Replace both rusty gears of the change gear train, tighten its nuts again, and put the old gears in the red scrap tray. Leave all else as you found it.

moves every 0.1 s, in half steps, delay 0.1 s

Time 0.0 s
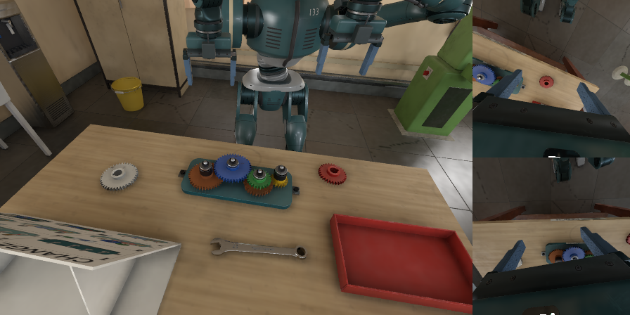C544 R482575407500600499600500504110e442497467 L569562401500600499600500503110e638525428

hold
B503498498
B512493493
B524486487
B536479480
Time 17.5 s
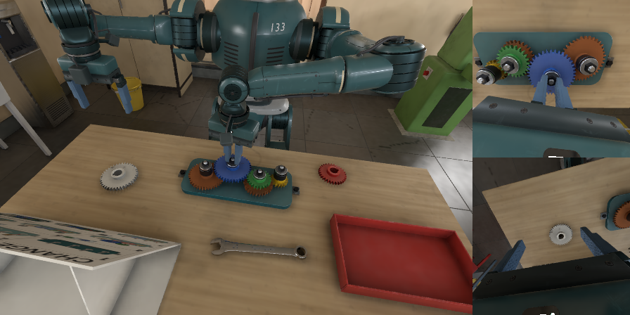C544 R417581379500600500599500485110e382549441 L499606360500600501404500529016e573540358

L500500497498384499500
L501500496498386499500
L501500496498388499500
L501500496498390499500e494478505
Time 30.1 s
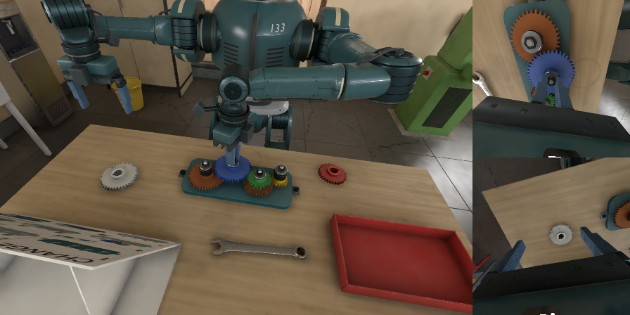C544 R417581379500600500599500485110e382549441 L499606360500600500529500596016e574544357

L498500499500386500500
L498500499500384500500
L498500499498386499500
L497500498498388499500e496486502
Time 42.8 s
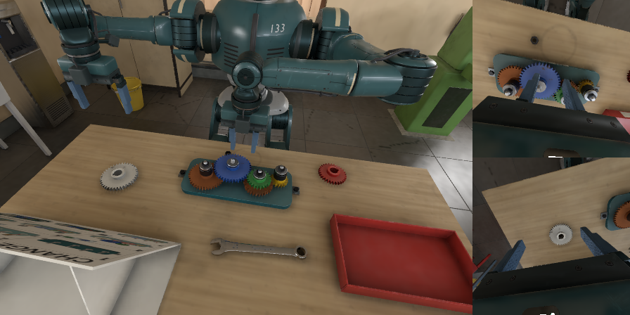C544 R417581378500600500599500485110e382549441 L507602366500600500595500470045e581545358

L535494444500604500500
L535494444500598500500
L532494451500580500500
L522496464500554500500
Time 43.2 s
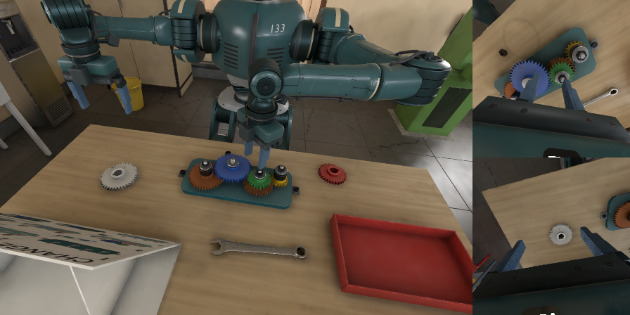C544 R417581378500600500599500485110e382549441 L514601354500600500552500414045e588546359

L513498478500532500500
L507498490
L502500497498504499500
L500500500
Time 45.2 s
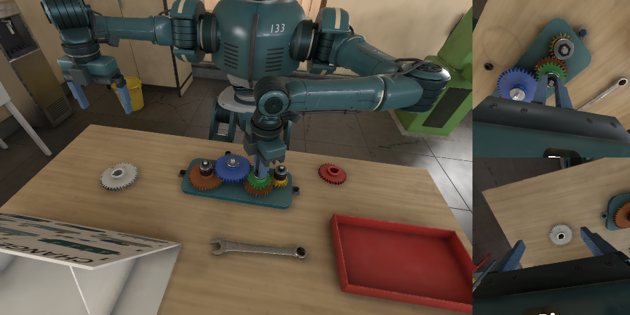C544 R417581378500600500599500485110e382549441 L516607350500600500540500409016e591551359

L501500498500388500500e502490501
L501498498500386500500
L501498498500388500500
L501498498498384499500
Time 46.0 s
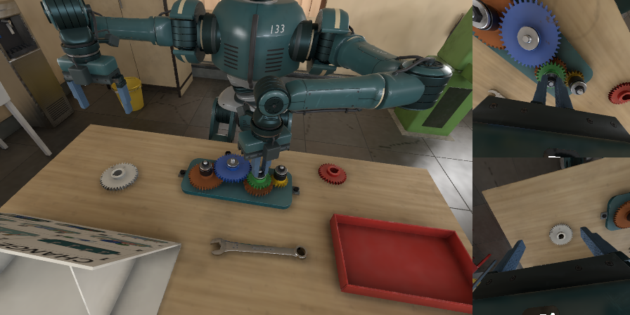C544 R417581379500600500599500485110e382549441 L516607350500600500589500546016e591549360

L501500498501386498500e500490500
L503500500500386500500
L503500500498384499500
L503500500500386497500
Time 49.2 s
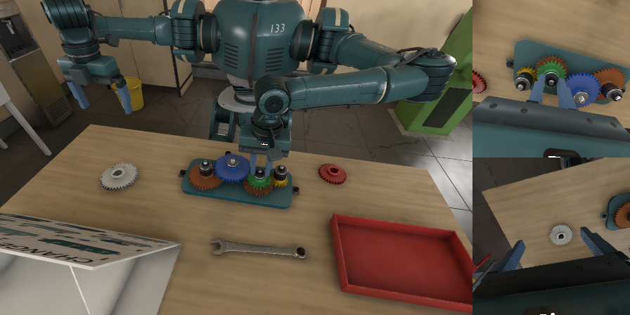C544 R417581379500600500599500485110e382549441 L516607350500600500403500525025e591545360

L500500500502614501500
L500500500500614500500
L500500500500614500500
L500500500500614500500e500500500
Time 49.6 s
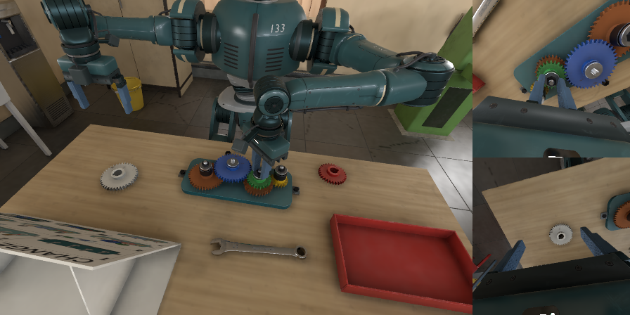C544 R417581379500600500599500485110e382549441 L516607350500600500463500593025e591548360

L500500500502614501500
L500500500502614501500
L500500500500614500500
L500500500499614502500
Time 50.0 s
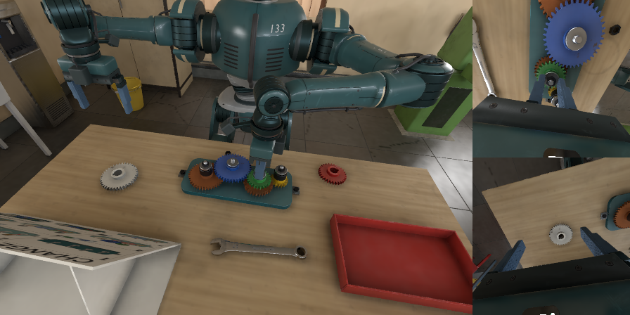C544 R417581378500600500599500485110e382549441 L516607350500600500534500594025e591548360

L500500500502614501500
L501500498502612501500e500500500
L500500500500614500500
L500500500500616500500
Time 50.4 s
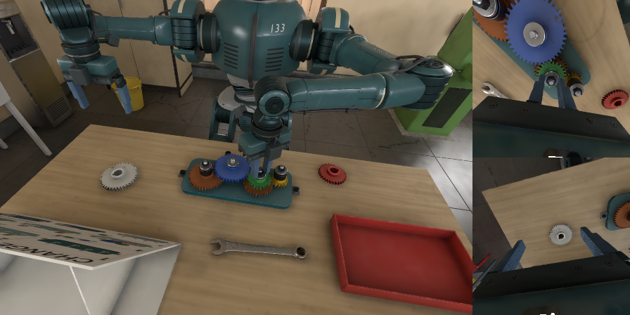C544 R417581378500600500599500485110e382549441 L516607350500600500592500538025e591549359

L499500502500614500500
L500500500500610500500
L500500500500594500500
L500500500500568500500
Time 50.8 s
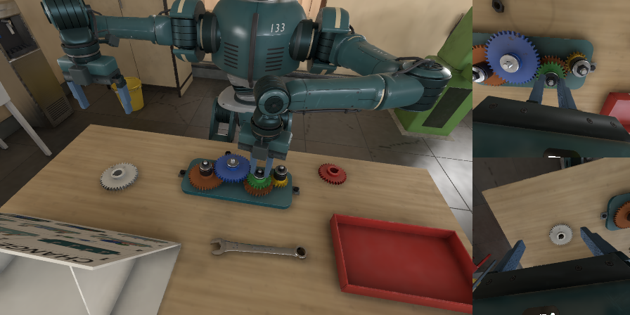C544 R417581379500600500599500485110e382549441 L516607350500600500588500453025e591550359

L500500500500538500500
hold
hold
L500500500500500500486
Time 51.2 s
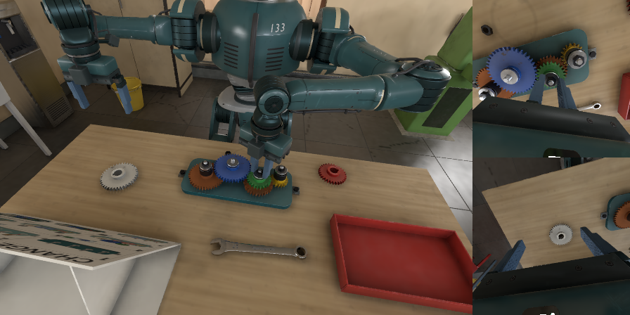C544 R417581378500600500599500485110e382549441 L516607350500600500579500438025e591550359

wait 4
L501500498500500500494
hold
hold
L501500498500452500500e502490501
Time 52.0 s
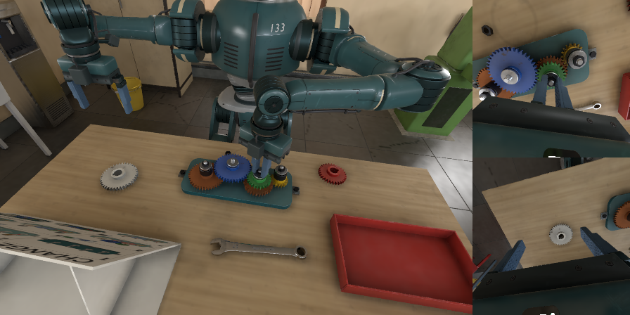C544 R417581379500600500599500485110e382549441 L516607350500600500579500438016e591550359

L501500498500406500500
L501500498500388500500
L501500498500384500500
L501500498500384500500
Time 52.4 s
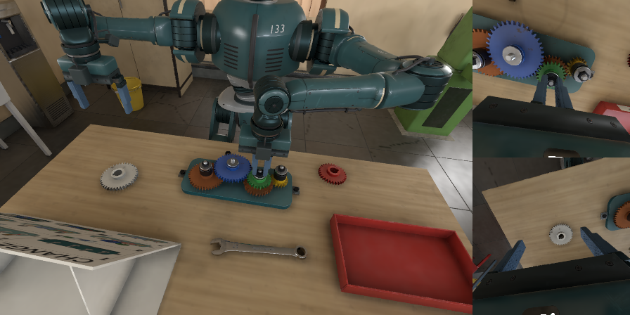C544 R417581379500600500599500485110e382549441 L516607350500600500600500496016e591549360

L501500498500384500500
L501500498500384497500
L501500498500384497500
L501500498498384499500e500492500
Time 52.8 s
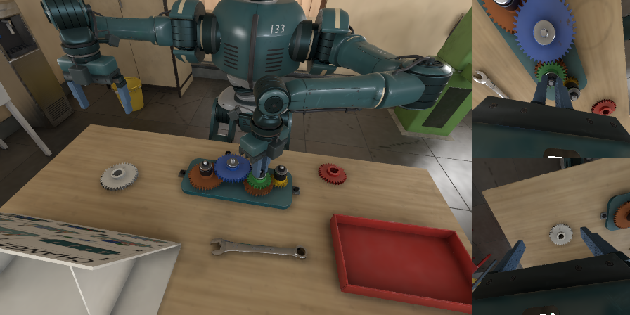C544 R417581379500600500599500485110e382549441 L516607350500600500570500572016e591549359

L501500498500384500500
L503500500500384500500
L503500500498384499500e502492501
L503500500500388497500
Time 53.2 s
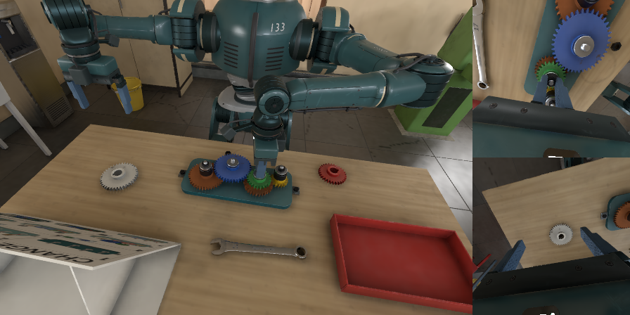C544 R417581379500600500599500485110e382549441 L516607350500600500493500600016e591548360

L503500500500386497500
L503500500498386499500
L503500500498386499500e497490500
L503500500500386497500
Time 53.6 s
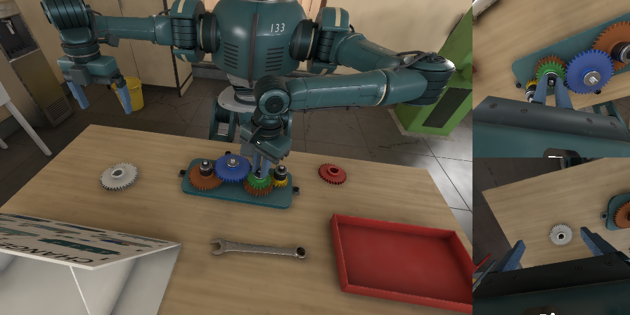C544 R417581378500600500599500485110e382549441 L516607350500600500421500561016e591547360

L503500500501388498500
L503500500501386498500
L502500501500384497500e497490500
L500500500500384497500
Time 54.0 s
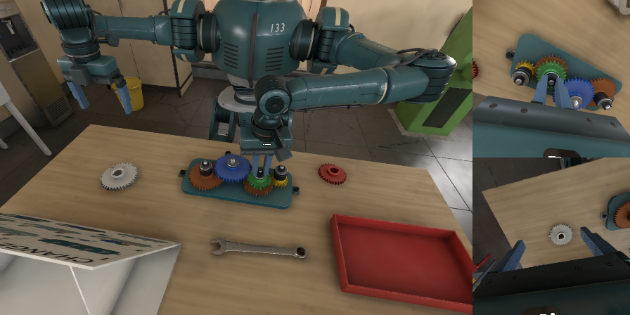C544 R417581379500600500599500485110e382549441 L516606350500600500401500484016e591546360

L500500500500384497500
L500500500500386500500
L500500500500390500500e499488502
L500500500500406500500
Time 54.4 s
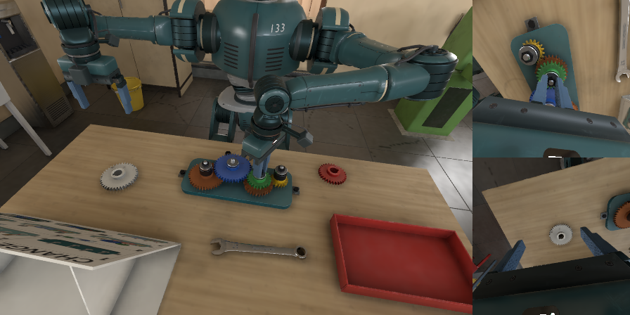C544 R417581378500600500599500485110e382549441 L516606350500600500446500416016e591544360

L500500500500430500515
L501500498500462500508
hold
L500500500500498500500
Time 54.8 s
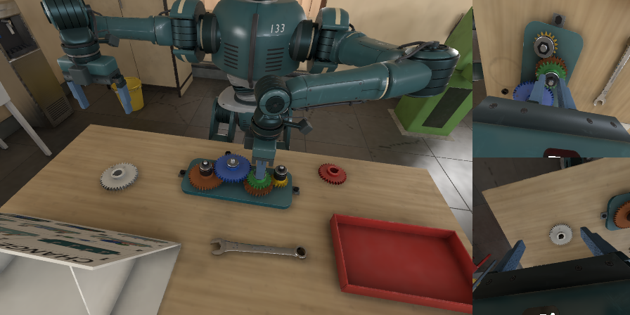C544 R417581378500600500599500485110e382549441 L516607350500600500486500401024e591542360

L499500502500508500500
L499500502500546500500
L500500500500588500500
L500500500500610500500
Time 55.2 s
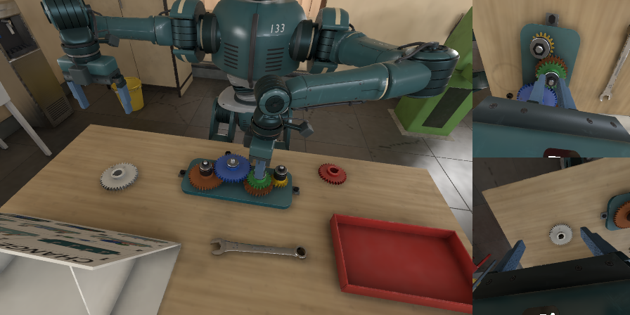C544 R417581378500600500599500485110e382549441 L516606350500600500464500407024e591543360

L501500498500612500500
L500500500500616500500
L500500500500614500500e500500500
L500500500500616500500
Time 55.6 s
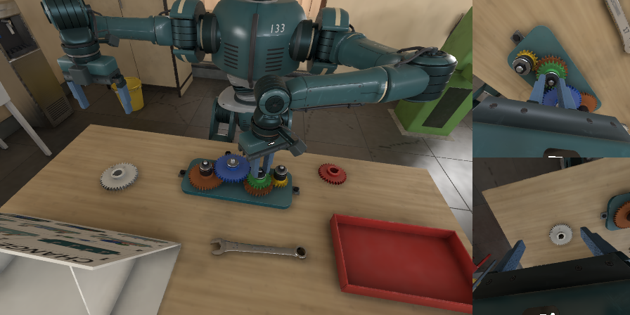C544 R417581378500600500599500485110e382549441 L516606350500600500404500473024e591545360

L500500500500614500500
L500500500500614500500
L500500500502614501500
L500500500502612501500
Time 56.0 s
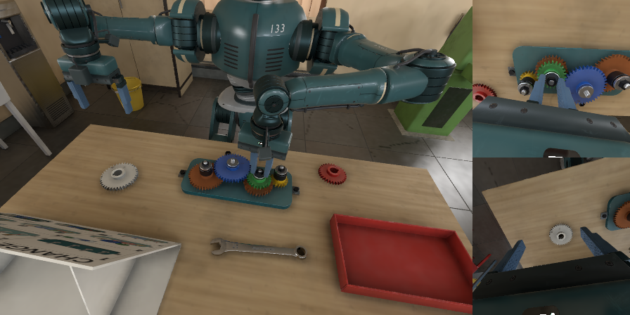C544 R417581378500600500599500485110e382549441 L516606350500600500410500544024e591546360

L500500500500614500500
L500500500500616500500e500498500
L500500500502616501500
L500500500502614501500
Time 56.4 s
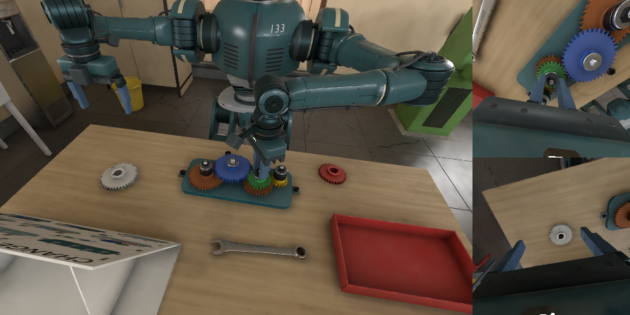C544 R417581378500600500599500485110e382549441 L516606350500600500473500596024e591547360

L500500500500614500500
L500500500499614502500
L500500500502616501500
L500500500502614501500
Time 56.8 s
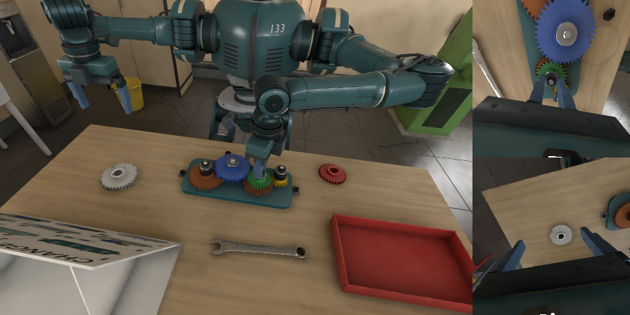C544 R417581378500600500599500485110e382549441 L516606350500600500553500585024e591548360

L500500500500614500500e500500500
L500500500500614500500
L500500500500612500500
L500500500502612501500
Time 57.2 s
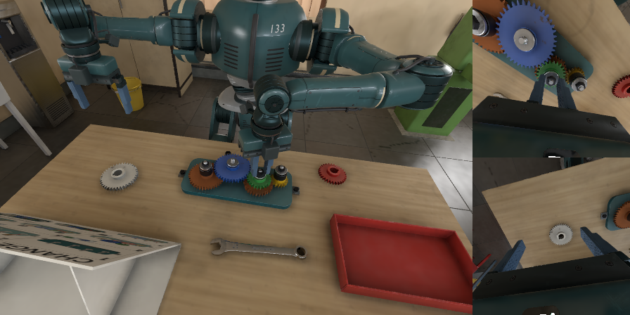C544 R417581379500600500599500485110e382549441 L516606350500600500598500517024e591549359

L500500500502610501500
L500500500500594500500
L500500500500570500500e500496500
L500500500500540500500
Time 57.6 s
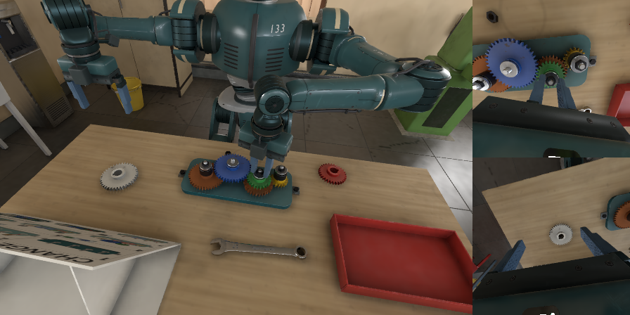C544 R417581378500600500599500485110e382549441 L516606350500600500585500448024e591550359

hold
hold
L500500500500500500487
hold
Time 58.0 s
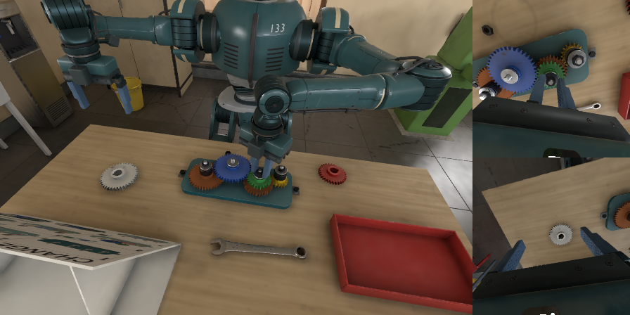C544 R417581378500600500599500485110e382549441 L516606350500600500578500438019e591550359

hold
hold
hold
L501500498500498500494
hold
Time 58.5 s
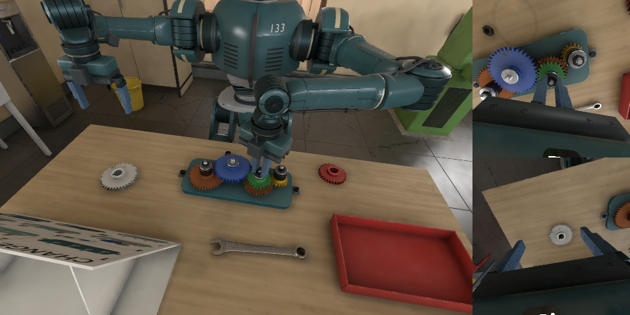C544 R417581379500600500599500485110e382549441 L516606350500600500578500438016e591550359

hold
L501500498498454499500
L501500498498408499500
L501500498498386499500
